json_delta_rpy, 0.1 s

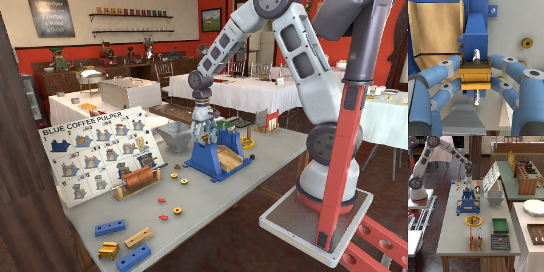R 780 51 151, -3 0 -100, -1 100 0, 34, tips 18 -25 146, 18 25 146, -18 25 146, -18 -25 146. Base. Camera 107 699 550, 67 -64 -38, -70 -71 -3

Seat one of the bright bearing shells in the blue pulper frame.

{"arm": {"position": {"x": -0.2, "y": 0.0, "z": -2.5}, "grip": 0.15}}
